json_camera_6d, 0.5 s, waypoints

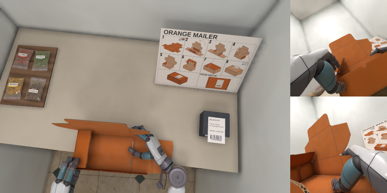R -62 207 963, -87 -12 48, 1 -97 -24, 64, tips 24 19 150, 29 103 154, 6 103 154. L -286 293 864, 21 -56 80, -9 81 58, 57, tips 23 -19 154, 29 -96 154, 6 -96 154. Base. Camera 1895, 0 -31 -95
{"right": {"position": [-0.062, 0.207, 0.963], "rotation": [-0.494, 0.201, -0.846, 0.009, -0.972, -0.237], "gripper": 0.064, "thumb": [0.024, 0.019, 0.150], "index": [0.029, 0.103, 0.154], "middle": [0.006, 0.103, 0.154]}, "left": {"position": [-0.286, 0.293, 0.864], "rotation": [0.974, 0.194, -0.119, -0.090, 0.807, 0.584], "gripper": 0.057, "thumb": [0.023, -0.019, 0.154], "index": [0.029, -0.096, 0.154], "middle": [0.006, -0.096, 0.154]}, "base": [0.000, 0.000, 0.000]}

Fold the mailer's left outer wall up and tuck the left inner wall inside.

{"right": {"position": [-0.064, 0.209, 0.970], "rotation": [-0.502, 0.216, -0.837, 0.001, -0.968, -0.250], "gripper": 0.067, "thumb": [0.014, 0.014, 0.151], "index": [0.030, 0.100, 0.155], "middle": [0.006, 0.102, 0.155]}, "left": {"position": [-0.272, 0.289, 0.881], "rotation": [0.876, 0.480, -0.051, -0.451, 0.851, 0.268], "gripper": 0.051, "thumb": [0.022, -0.024, 0.153], "index": [0.030, -0.095, 0.154], "middle": [0.006, -0.096, 0.155]}, "base": [0.000, 0.000, 0.000]}
